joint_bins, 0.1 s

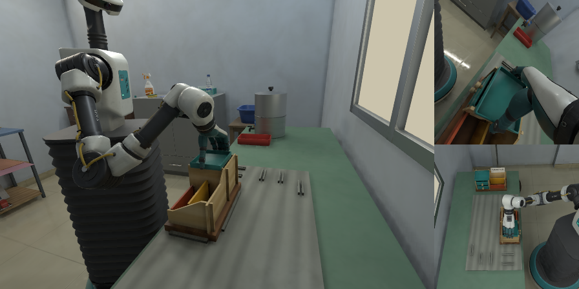R joints 19 34 123 71 -102 -35, 421 -237 142, 1 -2 -100, 34 94 -1, 96, tips 17 -22 118, 21 116 118, 4 114 122, -13 114 118, -29 105 102. Torso joints 308. Base. Camera 447 -884 411, 0 95 -32, 100 -1 -5

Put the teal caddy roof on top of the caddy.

129 129 129 130 127 130 255 128 126 126 128 130 126 128 130 126 128 130 126 128 130 126 128 128 128 128
